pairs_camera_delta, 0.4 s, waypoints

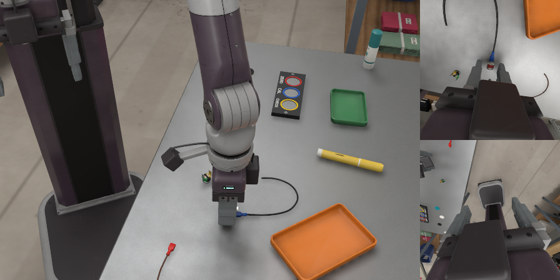R -241 -89 655, 0 73 68, -94 24 -26, 94. L 29 115 797, 0 72 69, -4 69 -72, 36. Camera 646, 0 -73 -68

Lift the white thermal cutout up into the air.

R: position x=+0 y=+0 z=+0 | L: position x=+0 y=+4 z=+4 rotation rx=-0.2 ry=+0.1 rz=-0.1
